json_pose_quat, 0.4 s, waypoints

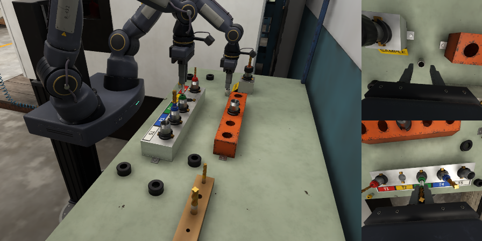R 402 1 1034, -1 0 -100, 1 -100 0, 11. L 528 300 914, 0 0 -100, 1 -100 0, 44. Base. Camera 648 -771 1369, -26 81 -53, 95 32 1
{"right": {"position": [0.402, 0.001, 1.034], "rotation": [0.000, -1.000, -0.004, 0.004], "gripper": 0.011}, "left": {"position": [0.528, 0.300, 0.914], "rotation": [0.002, -1.000, -0.003, 0.000], "gripper": 0.044}, "base": [0.000, 0.000, 0.000]}

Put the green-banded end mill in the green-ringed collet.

{"right": {"position": [0.401, 0.001, 1.020], "rotation": [0.001, -1.000, -0.004, 0.003], "gripper": 0.000}, "left": {"position": [0.527, 0.302, 0.901], "rotation": [0.003, -1.000, -0.003, 0.000]}}
